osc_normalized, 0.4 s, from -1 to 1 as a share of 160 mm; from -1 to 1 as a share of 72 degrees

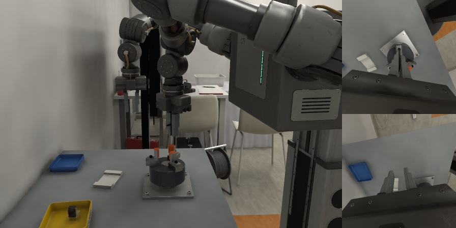R 460 -310 202, 0 0 -100, -100 3 0, 26. L 333 -99 171, -1 0 -100, -58 81 0, 4. Base. Camera 460 784 457, -13 -96 -25, -99 13 0

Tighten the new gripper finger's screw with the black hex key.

[0.000, 0.000, 0.000, 0.000, 0.000, 0.000, 0.52, 0.002, -0.025, -0.001, -0.003, 0.001, -0.679, 1.00, 0.000, 0.000, 0.000]
